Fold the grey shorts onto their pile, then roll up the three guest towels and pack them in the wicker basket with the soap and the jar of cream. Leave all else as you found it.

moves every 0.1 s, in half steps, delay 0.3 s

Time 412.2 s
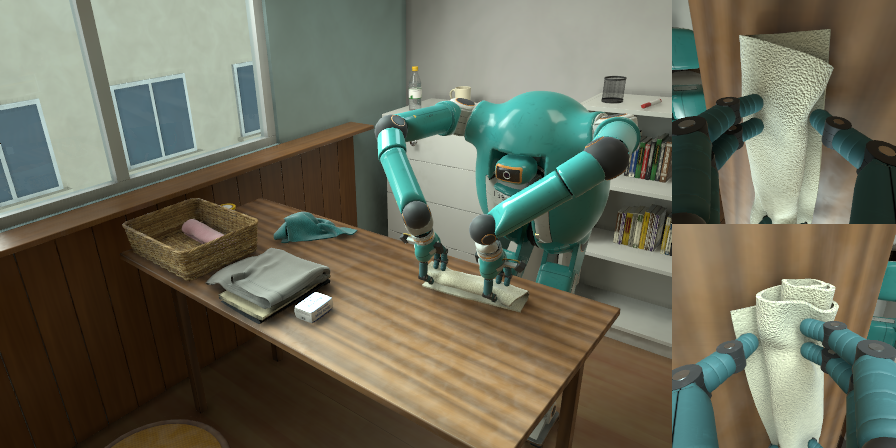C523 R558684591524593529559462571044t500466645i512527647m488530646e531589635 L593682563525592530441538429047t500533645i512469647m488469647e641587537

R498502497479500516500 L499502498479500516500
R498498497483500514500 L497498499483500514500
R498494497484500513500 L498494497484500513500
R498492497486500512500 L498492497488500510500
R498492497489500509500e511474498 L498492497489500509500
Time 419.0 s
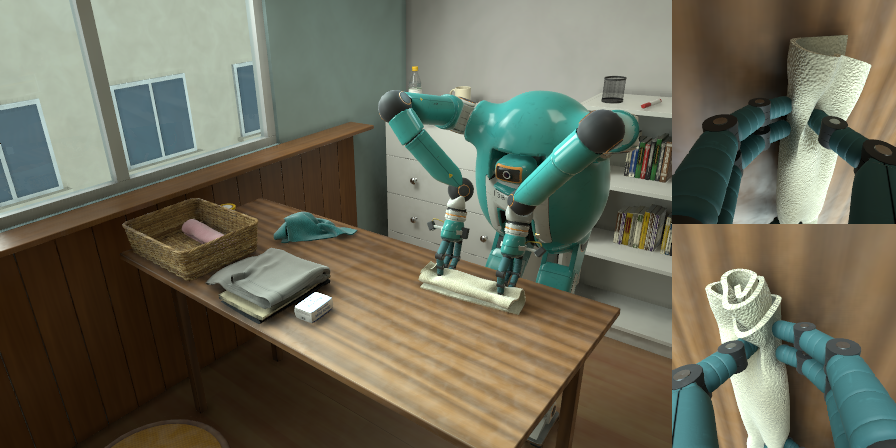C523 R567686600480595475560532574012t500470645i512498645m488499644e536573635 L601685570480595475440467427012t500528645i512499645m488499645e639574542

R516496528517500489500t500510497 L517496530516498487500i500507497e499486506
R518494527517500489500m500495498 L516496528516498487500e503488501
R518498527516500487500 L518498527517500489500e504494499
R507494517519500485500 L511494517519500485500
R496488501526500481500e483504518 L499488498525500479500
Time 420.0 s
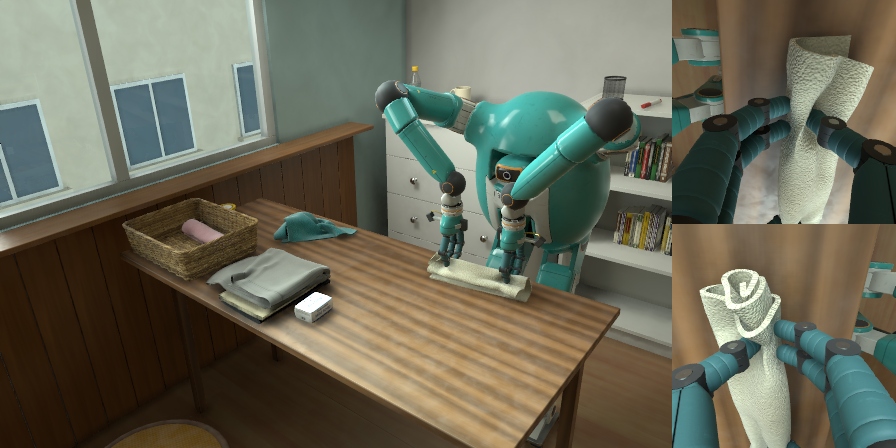C523 R573682609507599510564488576011t500472645i512500646m488500645e531571641 L607681580507599509437511423011t500526645i512498646m488499645e643570540

R488490486527500480500 L487492484526500478500t500491498
R488492486527500480500 L490492485525500479500
R488492486527500480500 L490492485526500481500
R486494483525500479500m500494498e511544476 L486496483526500481500t500491498
R483500478526500478500e520554465 L483502478526502478500
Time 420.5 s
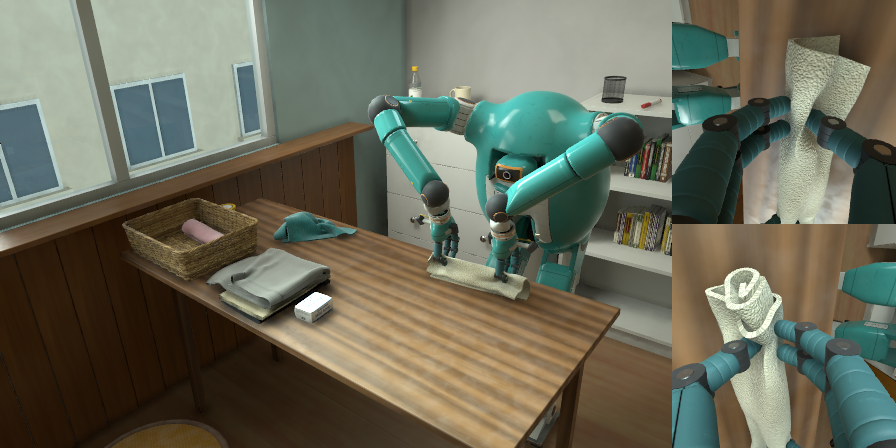C523 R570678606527590533558457569010t500473645i512500647m488500645e528583640 L604678577527590533443543430010t500526644i512498646m488499645e645582536

R479506475527500480500t500509497m500493497e527562461 L481504474526502478500
R479508475527500480500e535570458 L480506473528500477500
R481508479519500485500e533554466 L482508476519498485500i500509496m500507497
R483512482507500496500t500509498 L484514479505500497500
R486516483498500504500 L488518482497500502500
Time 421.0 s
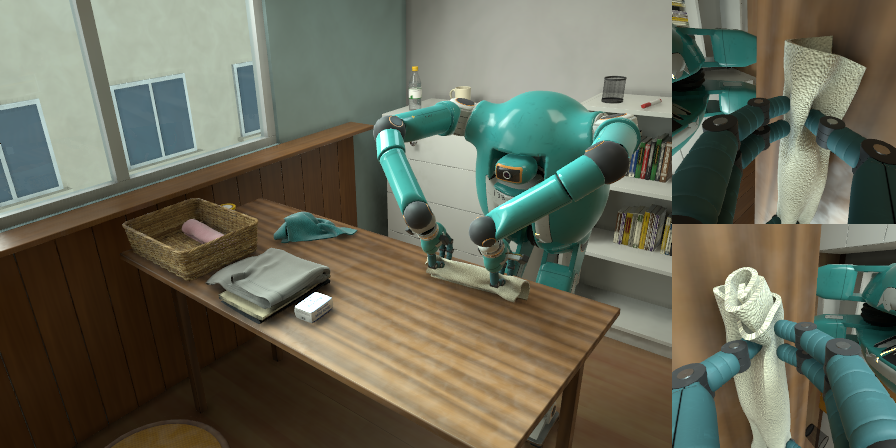C523 R566677601544573553547431556010t500473645i512500647m488500646e534598632 L600677572544573553454569444010t500525645i512498646m488499645e637597539

R486516483494500506500 L488518482493500504500t500491498
R490512488 L490514485
R494506494
hold
hold
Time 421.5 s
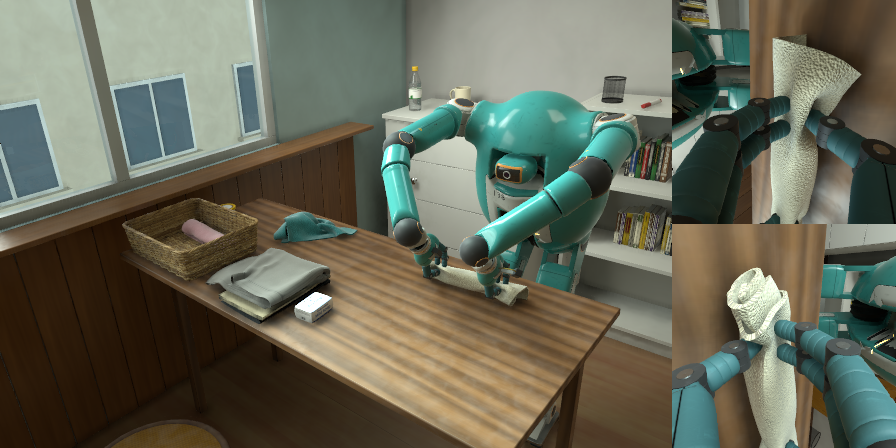C523 R562681596545570555545428553010t500473645i512500647m488500646e538603628 L596680567545570556456572446010t500525645i512498646m488499646e634602542

R500500500497500502500 L500500500497500502500
R499500498487500509500t500506498i500498498m500500499 L499500498487500509500t500495498i500502498m500501499
R501500497476498518500t500493501i500521503m500522503 L498500497476502518500t500508501i500481503m500479503
R498502497470498524500t500480501i500537502m500540503 L495500496470502524500t500521501i500464502m500463503
R497504495468500524500t500477501i500540501m500543501e478442524 L495502496470500524500t500525501i500461501m500461501
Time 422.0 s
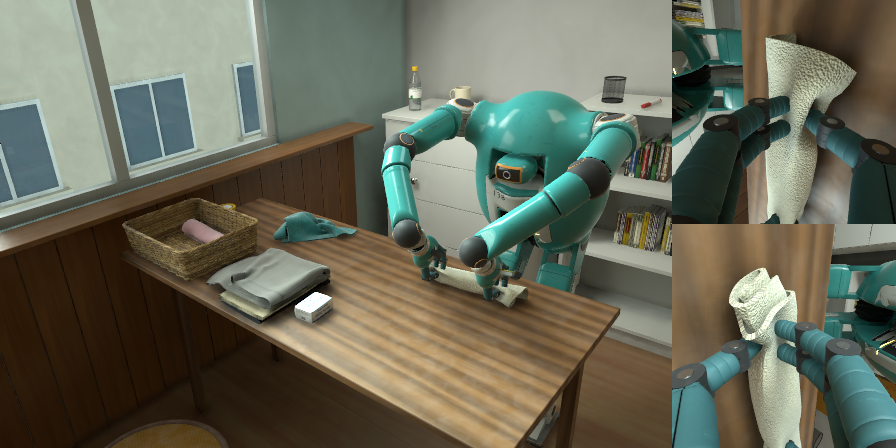C523 R561681595544572554546430555010t500473645i512500647m488500646e536601629 L595681566544572554455570444010t500525645i512498646m488499646e635600541

R497504495469500523500t500482499i500530498m500532498 L495504496470500524500i500469498m500469498
R496504493469500523500t500492499i500520497 L495504496470500524500i500481497m500481497
R496506493470500524500i500511498 L497504495472500523500i500490498e513448501
R496506493472500523500 L497504495473498520500
R496504493476500518500e504460507 L497504495476500518500m500498500
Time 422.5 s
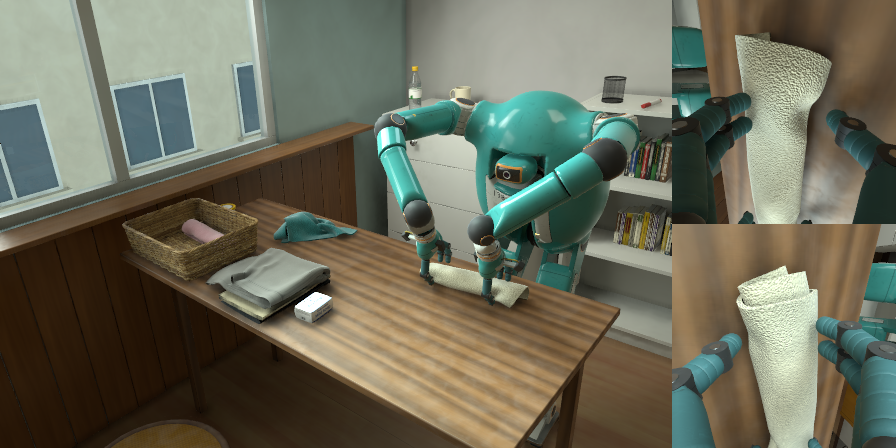C523 R560683594526591533557458570076t500450646i512542648m488545648e531587636 L594682564527591532442541430076t500550646i512457648m488457648e641586538

R494502494479500516500 L498502497480500518500
R497498495483500514500 L499498498484500515500
R499496498483500511500 L499496498484500513500
R498492497485500510500 L496492498487500509500
R497492495489500509500 L496492498490500507500
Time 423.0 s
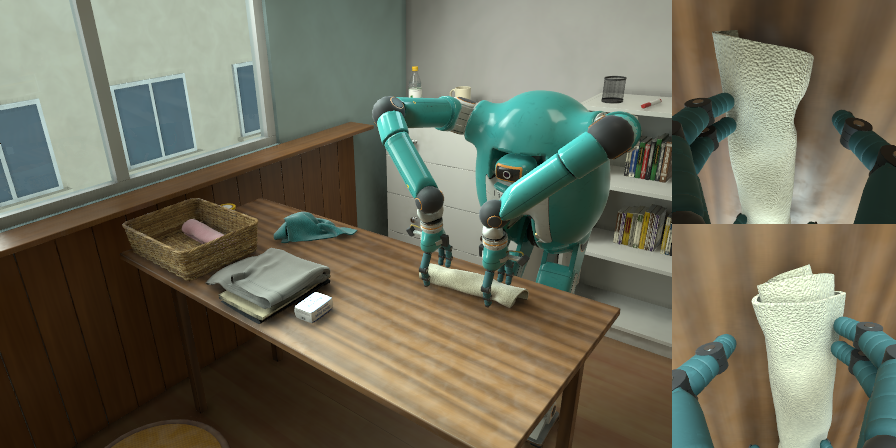C523 R559684592508599511563486577083t500449645i512550647m488550647e532577638 L592683563509599511437514423084t500551646i512450646m488450646e642576540

R497492495493500507500 L497492495492500505500
R498488497495500503500 L497488495493500504500
R499478498497500502500 L499478498
R501470502e504472509 L501470502
R503474505 L503474505
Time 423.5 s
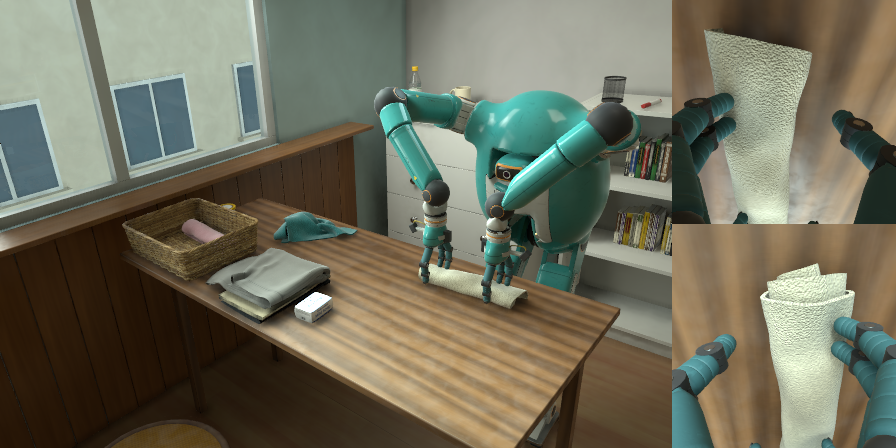C523 R558682590500600501563499578083t500449645i512550647m488550647e533572639 L591681561501600500437501423084t500551646i512450646m488449646e641570542

R503482505 L504482507
R509492506 L504490509
R513496508 L504496514
R519500511 L507500522
R523500513 L509502528
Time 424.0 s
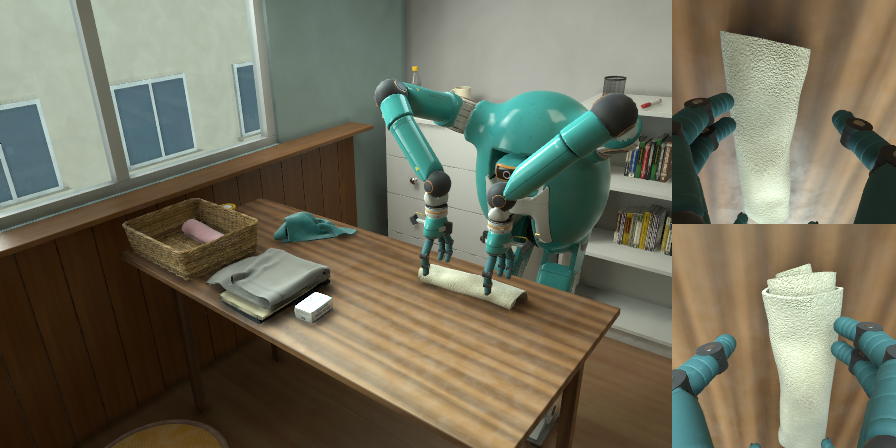C523 R558676591500600499563501577083t500449645i512550647m488550647e533567641 L592675562500600499437500423084t500551646i512450646m488450646e643566542

R530500516 L509500532
R532500515 L509500532
R521500510 L505500523
hold
hold
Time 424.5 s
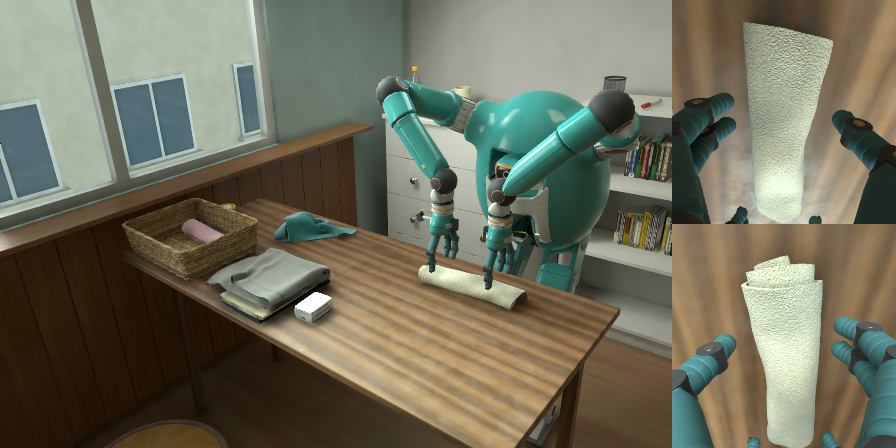C523 R565676595500600499563501577083t500449645i512550647m488550647e535565639 L594675569500600499437499423084t500551646i512450646m488450646e641564544

hold
R494508494t500496500i500504500m500504500e504506492 L496508493t500504499i500496500m500496500
R490518488e504514488 L491516487
R491528487502500499500e498526487 L488528486503500501500t500503500m500497500
R493536490e498526487 L490534488
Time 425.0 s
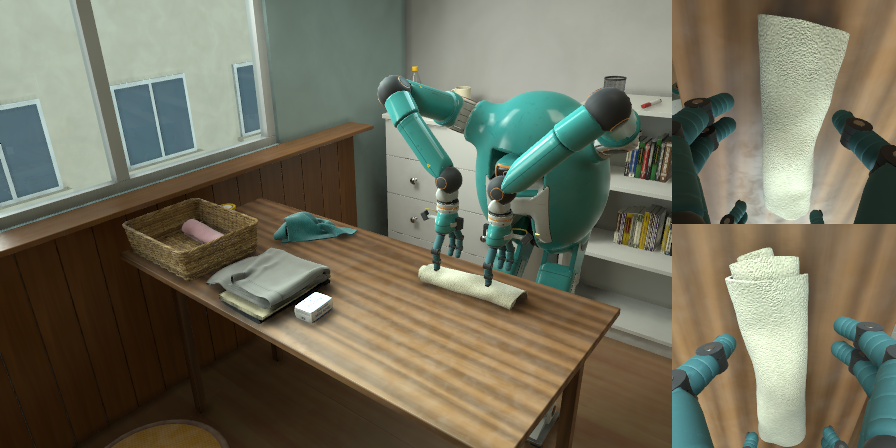C523 R566676595500600500563501577084t500449645i512550647m488550647e536565639 L594675571500600499436500423085t500551646i512450646m488449646e641565544

R495542496t500499500 L496540493
R498540497 L499540498
R501538502 L501538502
R500526500 L500528500
R500514500 L500516500
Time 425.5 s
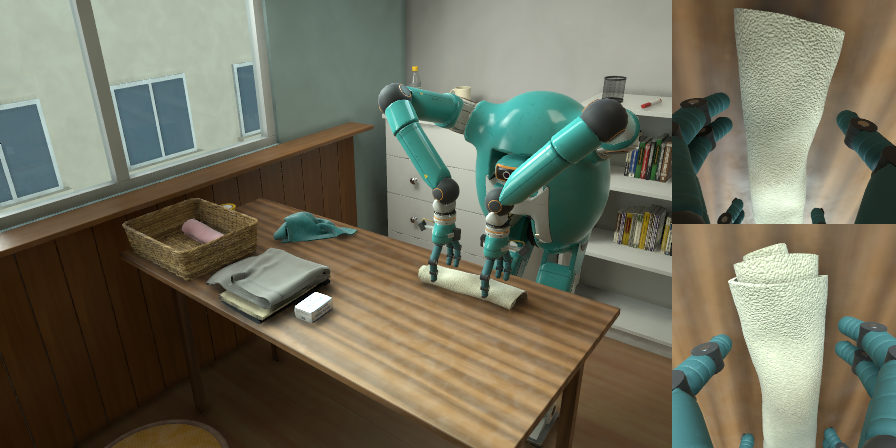C523 R564685593500600500563500577091t500445645i512553647m488553647e536573635 L592684568500600501436501423092t500555646i512447646m488446646e638572543

hold
hold
hold
Rt500505500i500496500m500496500 Lt500493500i500505500m500505500
Rt500513500i500488500m500488500 Lt500486500i500513500m500512500
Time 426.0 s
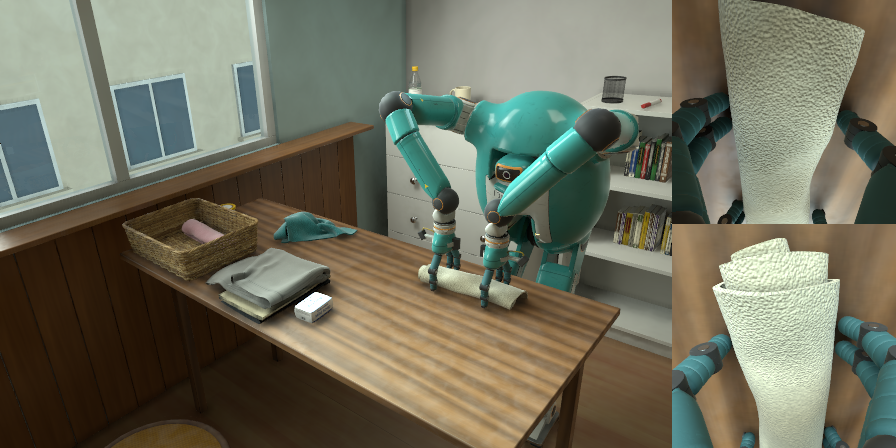C523 R564690593500600500563500577091t500445645i512553647m488553647e536575634 L592689568500600501436500423092t500555646i512447646m488446646e636575543

Ri500488500m500488500 Lm500512500
Ri500488500m500488500 Li500512500m500512500
Rt500504500i500488500m500488500 Li500512500m500512500
Rt500503500i500488500m500488500 Lt500497500i500512500m500512500
Rt500505500i500488500m500488500 Lt500495500i500512500m500512500
Rt500511500i500488500m500488500 Lt500489500i500512500m500512500
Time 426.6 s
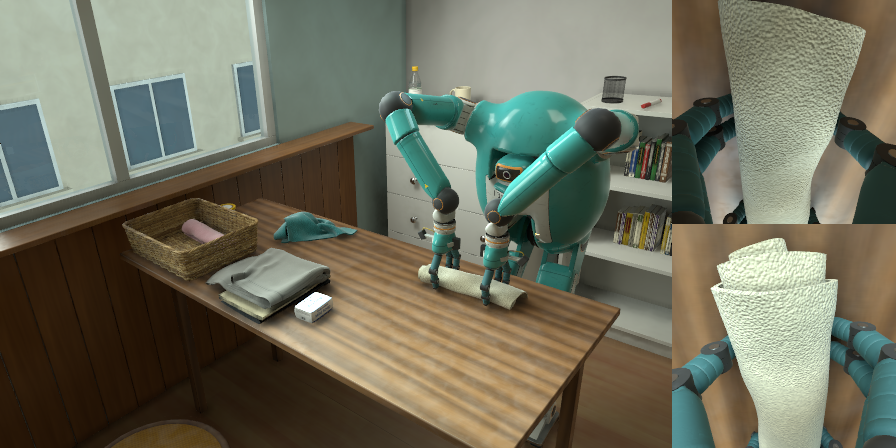C523 R564689593500600500563500577067t500457645i512541647m488541647e536575634 L592689568500600501436500423065t500542646i512460646m488460646e636575543

Rt500512500i500488500m500488500 Lt500488500i500512500m500512500
Rt500512500i500488500m500488500 Lt500488500i500510500m500511500
Rt500512500i500495500m500495500 Lt500487500i500505500m500505500
Rt500512500i500494500m500494500 Lt500493500i500501500m500501500
Rt500502499i500497499m500497499 Lt500496499i500505499m500504499
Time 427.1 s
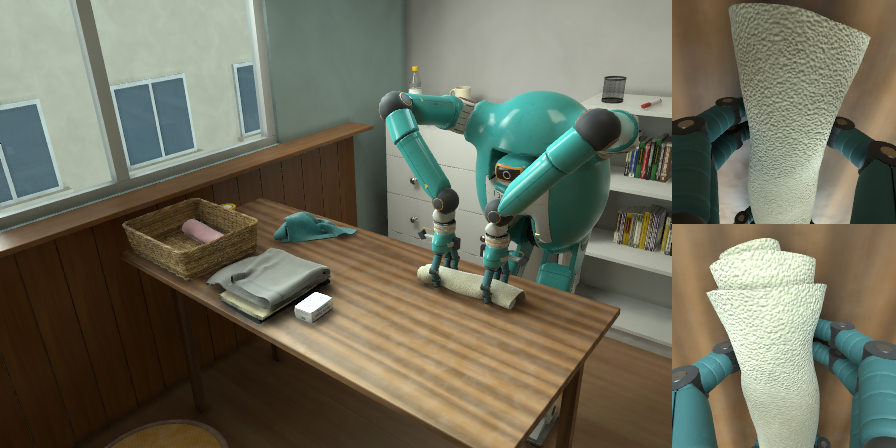C523 R564689593500600500563500577039t500468646i512524647m488525647e536575634 L592689568500600501436500423037t500531646i512478647m488477647e636575543

Rt500505498i500492498m500492498 Lt500493497i500508498m500509498
Rt500508497i500489497m500489497 Lt500491497i500510498m500510498
Rt500510497 Lm500508498
Lt500494498m500506498
Lt500494498i500505498m500506498
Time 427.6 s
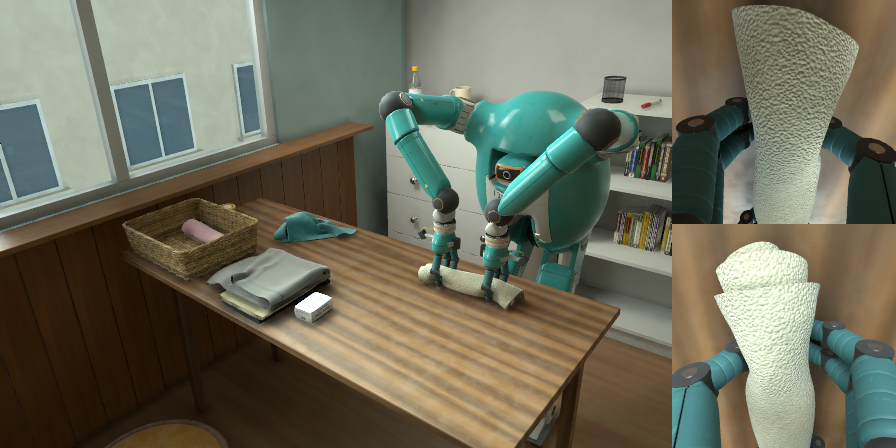C523 R564690593500600500563500577027t500475645i512519647m488519646e536575634 L592689568500600501437500423021t500522645i512484646m488484646e636575543

hold
Li500505499m500505499
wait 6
Lt500495499
Li500504499m500504499
hold
hold
Lt500496499i500503499m500503499
Lt500497499i500502499
Lt500498500m500502500
Li500501500
Lt500498500
hold
Lt500499499m500502499
Lt500499500
hold
hold
hold
hold
Li500501500
hold
hold
R499482498 L499482498t500496499i500504499m500504499
R498462497e499472513 L498462497t500493498i500507498m500506498
R494442494i500494498e499460520 L494442494t500491497i500508497m500508498
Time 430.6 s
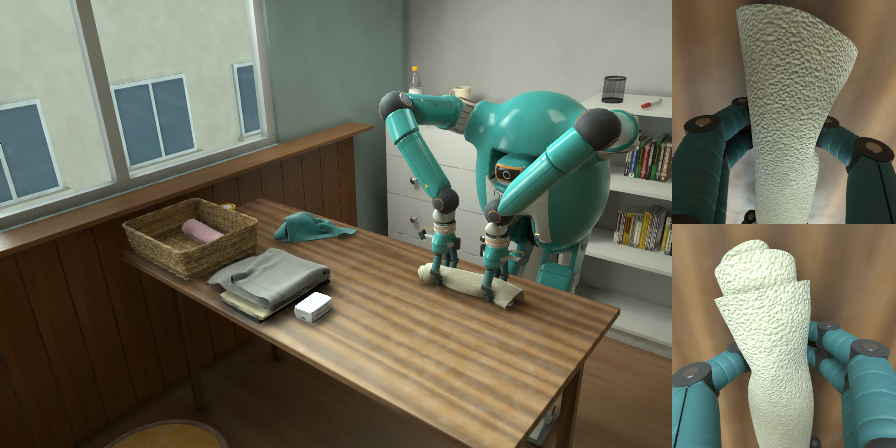C523 R564690593500600500563500577021t500478645i512516646m488515646e536575634 L592689568500600501437500423018t500521646i512486647m488486647e636575543

R492430491m500495499e496456527 L492432491t500491497
R487432487e496460527 L488434489498500501500
R484444487498500501500e494474523 L485444488498498501500i500506498m500506498
R477446484497500502500t500507498e493472526 L478446485497498502500
R473450484495498503500i500494498 L473450482495498503500
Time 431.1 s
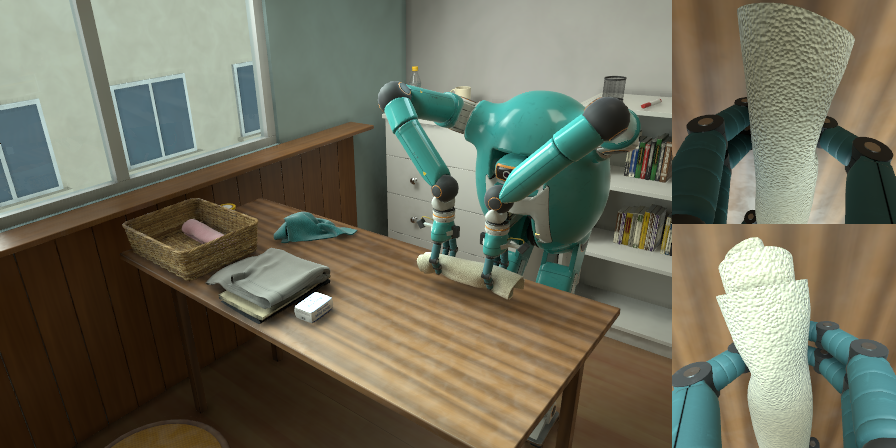C523 R563676591500600500563500577019t500479644i512515646m488514646e535566639 L591676567499600500437500423014t500520645i512489646m488488646e642566543

R466450481495498503500 L466452481495498503500
R460452479496498505500 L461452480495498503500e495478515
R452456479496500505500 L455456479495498503500
R447458477495500503500 L449458476495500503500
R440458475495498503500e492492520 L442458474495500503500
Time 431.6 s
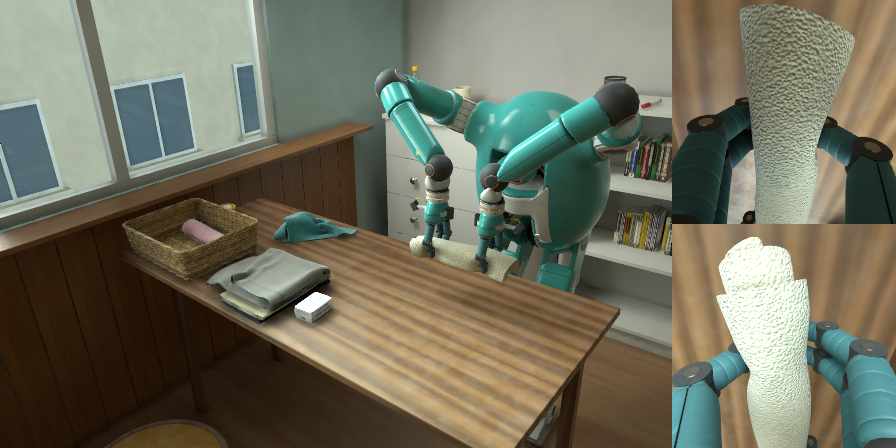C523 R555662587498600496562504578018t500479644i512515646m488514646e533560646 L584662563497600497438496422014t500520645i512489646m488488646e644560545

R435462473495498503500e491498515 L436462472493498504500
R429464472496498505500e490504511 L429466472493498504500
R424472471496498505500e490510507 L425472470495498503500
R417476468495498503500e489514502 L419474467495498503500
R411478467495498503500e491518497 L415476465493498504500
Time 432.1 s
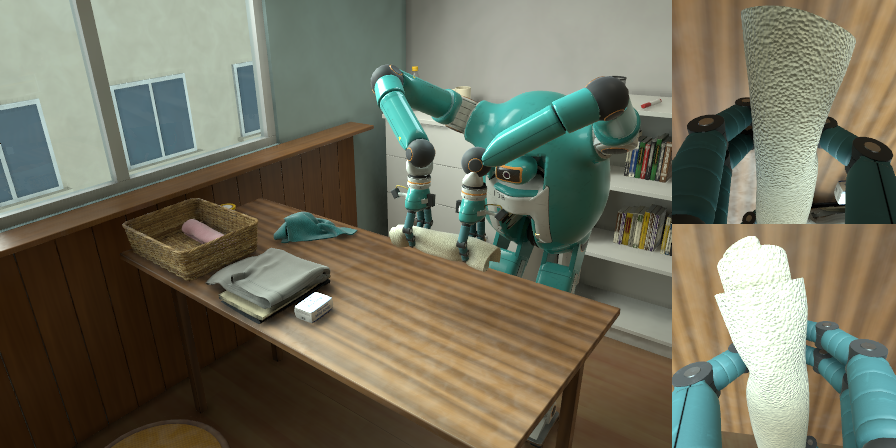C523 R540651580494600492561510579018t500479644i512515646m488514646e531560651 L568650556494599492439490421014t500520645i512489646m488489646e637560549

R406484466496500505500e493526490 L409482464493498504500e468520516
R406486466496500505500 L405484462493498504500
R421492468495498503500 L418492466494498502500
R441506479 L440504477
R468498488498500504500 L468496485495500503500
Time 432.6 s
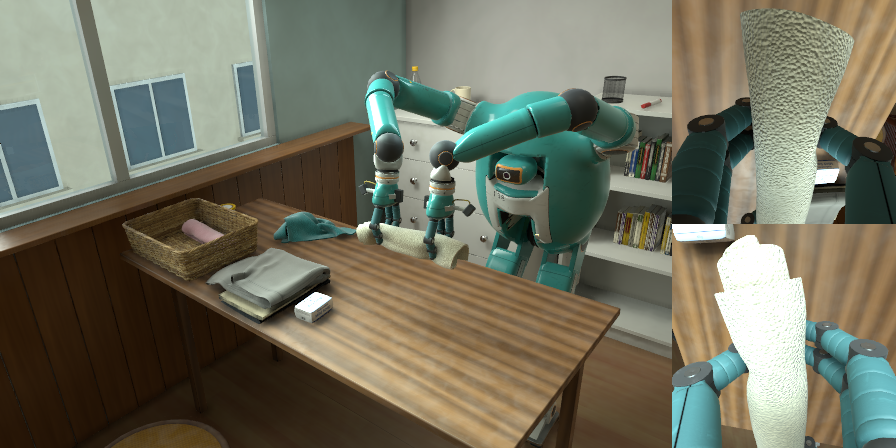C523 R516645572491599488560515579018t500479644i512515646m488514646e529566649 L546643548490599488441484421013t500520645i512489646m488489646e622569558

L491500494497500502500
hold
hold
hold
hold
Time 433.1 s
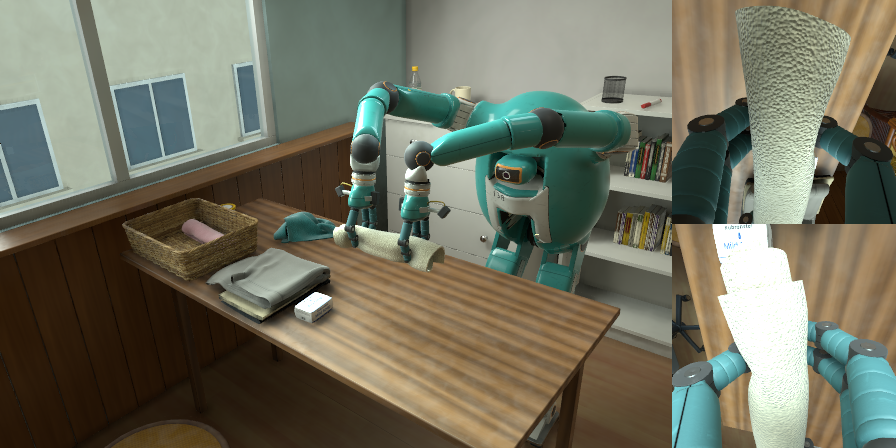C523 R506645568490599486559517579018t500479644i512515646m488514646e528570646 L535643544490599486442483421013t500520645i512489646m488489646e614578564

hold
B500499500
B501497500
B501495500
L498500501 B501492499
B502490499
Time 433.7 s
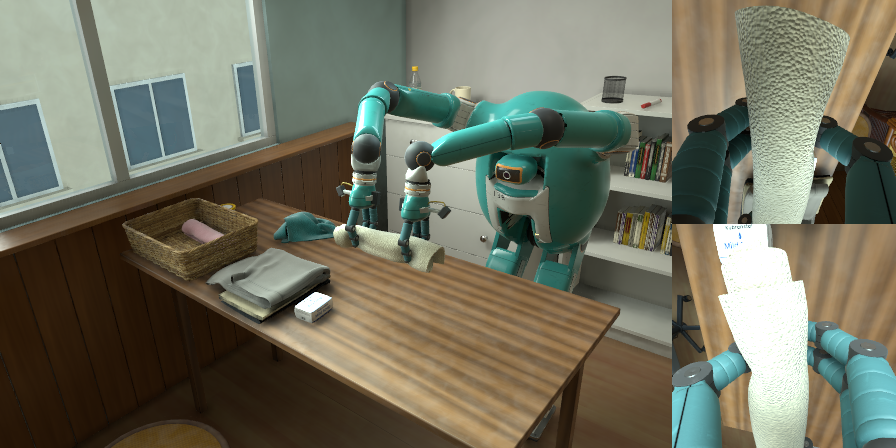C523 R506645568490599486559517579018t500479644i512515646m488514646e528570647 L535644544490598486442483421013t500520645i512489646m488489646e614577564

B503488499
B503487499
B503485499
B503482499
B504480499
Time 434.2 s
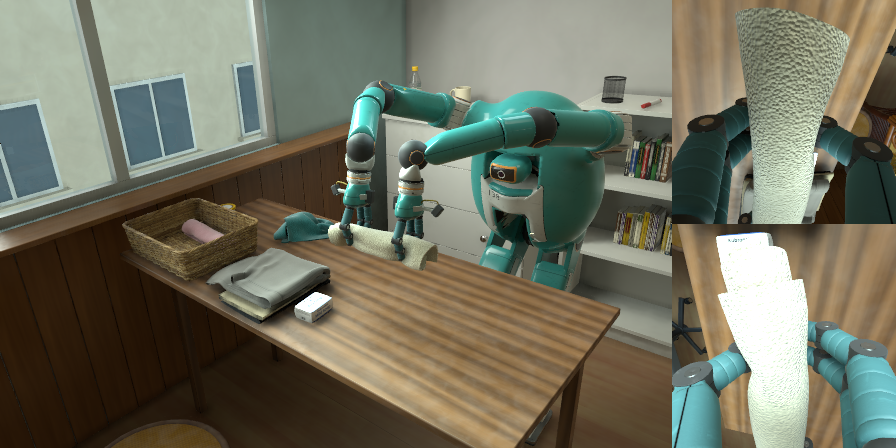C523 R501645571490599486559517579018t500479644i512515646m488514646e523570650 L530644547490598486441482421013t500520645i512489646m488489646e609577567

B504478499
B505477498
B505475498
B505473498
B505471498
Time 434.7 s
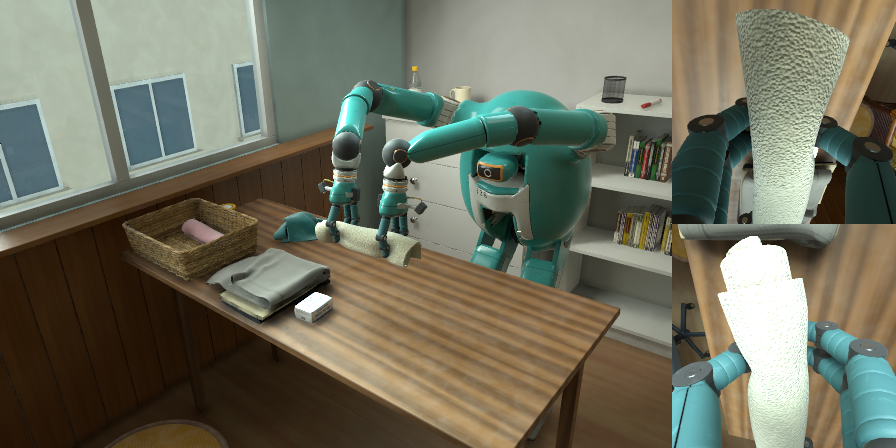C523 R492645577490599486559517579018t500479644i512515646m488514646e513570656 L520644553490598486441483421013t500520645i512489646m488489646e599577573

B506470498
B506469498
B507468498
B507466498
B507465497
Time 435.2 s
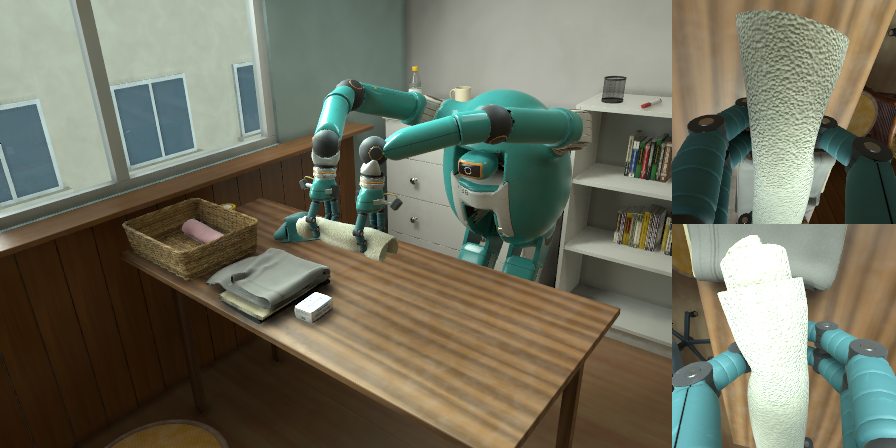C523 R478645586489599486560517578018t500479644i512515646m488514646e500570666 L506644562489598486440482422013t500520645i512489646m488489646e585577582

B507464497
B507463497
B508462498
B508461498
B508460497
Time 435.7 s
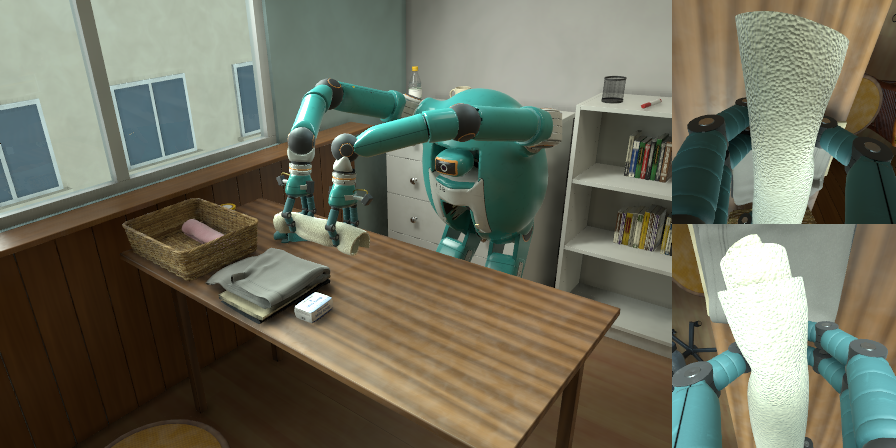C523 R461645598489599487561517578018t500479644i512515646m488514646e483570677 L489644573489598486440483422013t500520645i512489646m488489646e567577593

L500500500 B508460497
B508460497
B508459497
B508459497
B508459498
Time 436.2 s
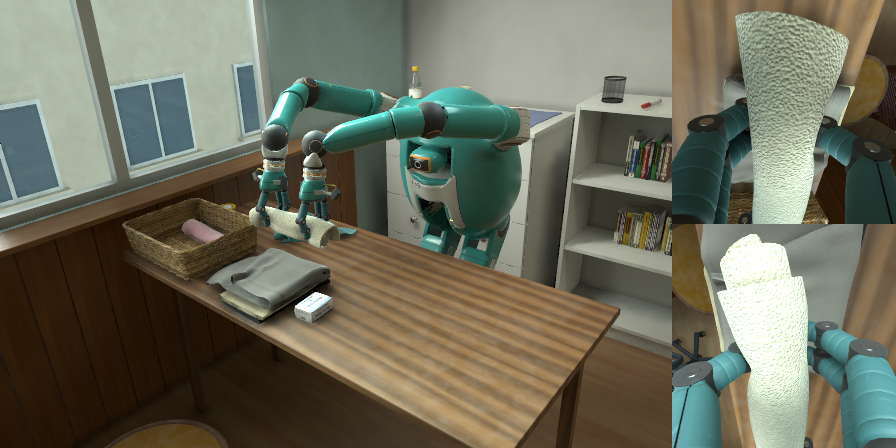C523 R441645611489599487561517577018t500479644i512515646m488514646e465570690 L470644586489598486439483423013t500520645i512489646m488489646e548577605

B508459498
B508459497
B508459497
B508460497
B508460497
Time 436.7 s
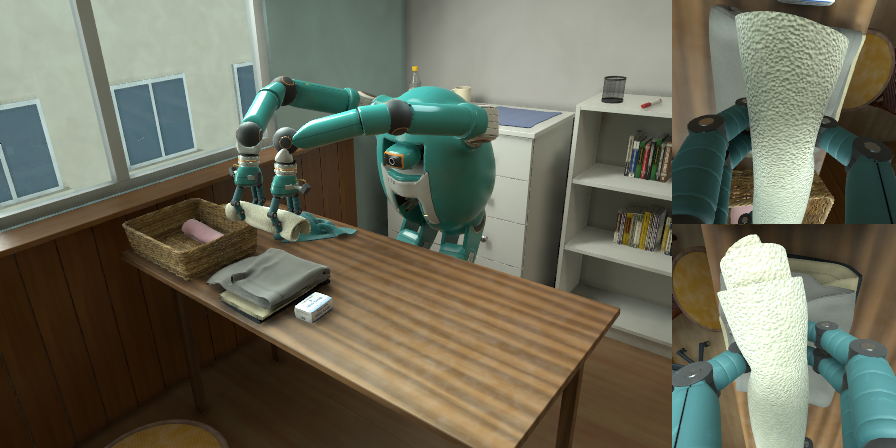C523 R422645625489599487562517576018t500479644i512515646m488514646e446570704 L450644600489598486438483423013t500520645i512489646m488489646e528577618

B508461497
B507461497
B507462498
B507463498
B507465498
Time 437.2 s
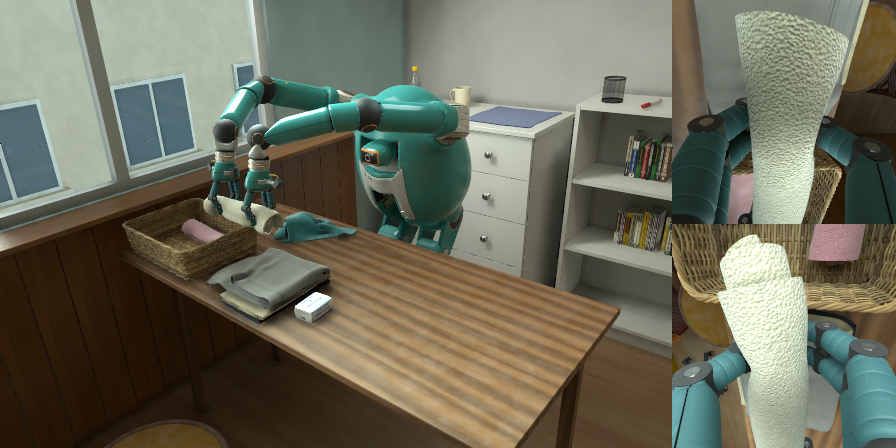C523 R403645638489599487563517576018t500480644i512515646m488514646e428570717 L430644613489598486437483424013t500520645i512489646m488489646e509577630

B507466497
B507467497
B506468498
B506469498
B506471498
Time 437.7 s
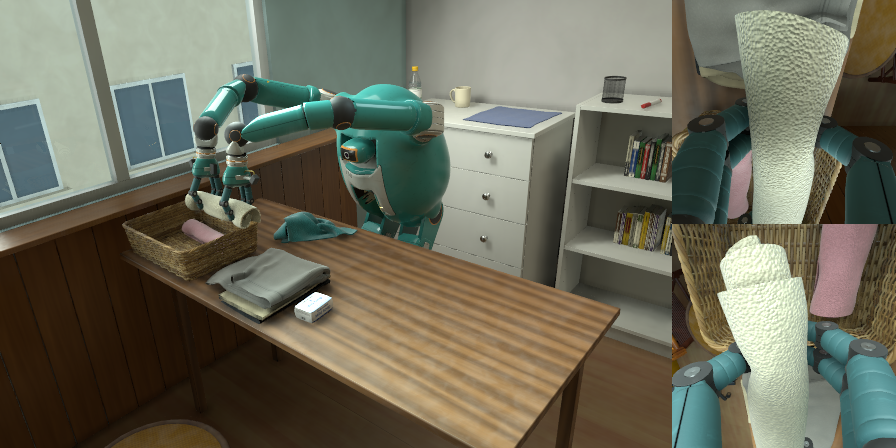C523 R386645651489599487564517575018t500480644i512515646m488514646e412570729 L413644626489598487437483425013t500520645i512489646m488489646e492577642

B506473498
B505474498
B505476498
B504478499
B504479499
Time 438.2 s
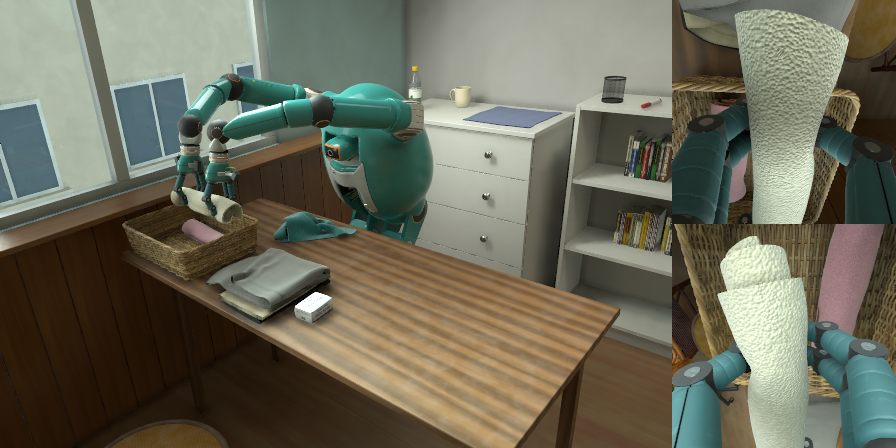C523 R372645661489599487564517575018t500480644i512515646m488514646e399570739 L399644636489598487436483425013t500520645i512489646m488489646e478577651

B504481499
B503483499
B503486499
B503488499
B502490499
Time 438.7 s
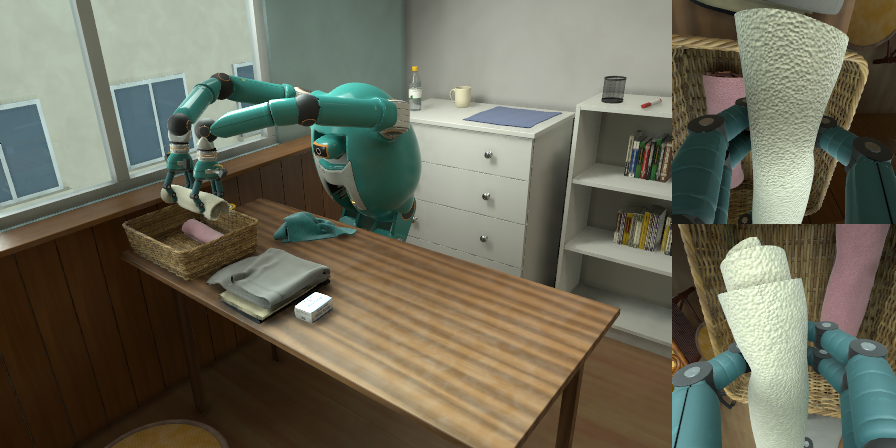C523 R362645669489599487565517574018t500480644i512515646m488514646e390570746 L389644643489598487436482425013t500520645i512489646m488489646e469577658

B501492499
B501494500
B501496500
hold
hold
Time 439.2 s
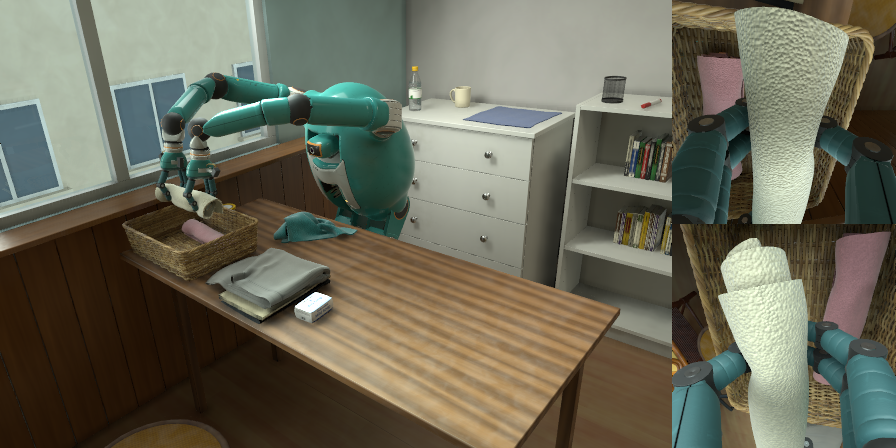C523 R357645673489599487565517574018t500480644i512515646m488514646e385570750 L384644647489598487436483426013t500520645i512489646m488489646e465577661

hold
hold
hold
hold
R496508508 L494510506
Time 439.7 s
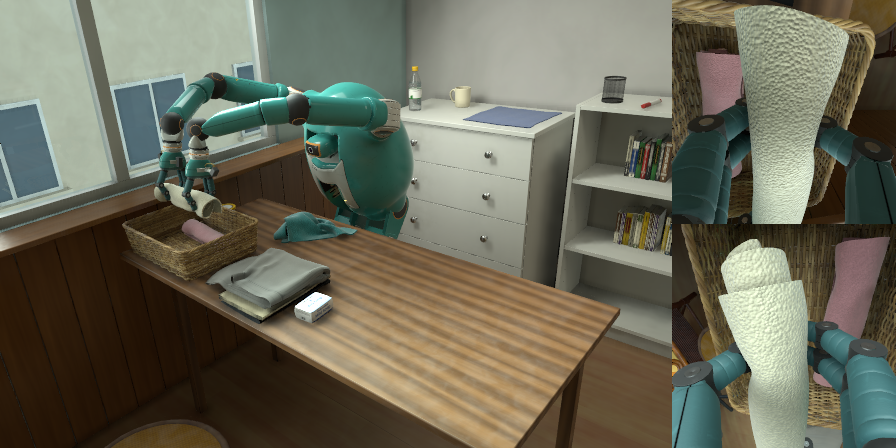C523 R356645673489599487565517574018t500480644i512515646m488514646e385570750 L383644647489598487436482426013t500520645i512489646m488489646e464577661

R491520515 L490520514
R485534522500502500500 L483532521500502500500
R483542525 L481540522500504500500
R488546522500502500500 L485548522
R494546516 L493548514500502500500
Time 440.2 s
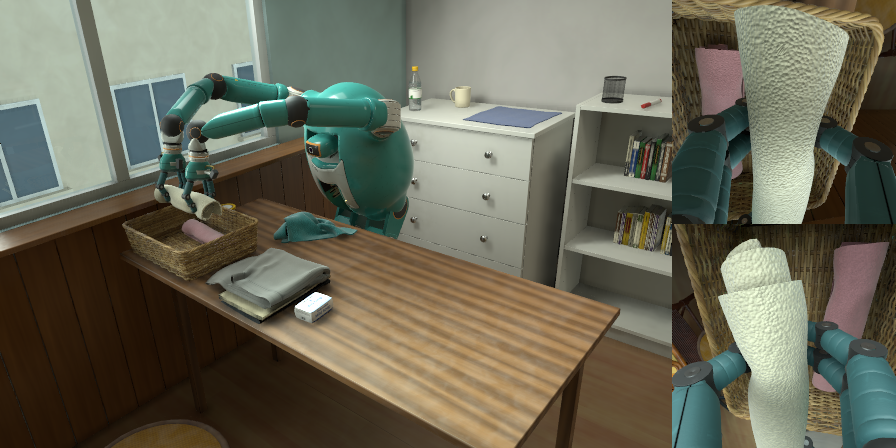C523 R355649676488599487565517574018t500480644i512515646m488514646e383571752 L381647650489598487435483426013t500520645i512489646m488489646e462581663

R498548508500502500500e496516498 L498548508
R501550504e497520492 L501550504
R502552503e497522492 L502552503
R502552503e496526493 L501554502
R502554503502500499500e498528489 L502554503502502499500
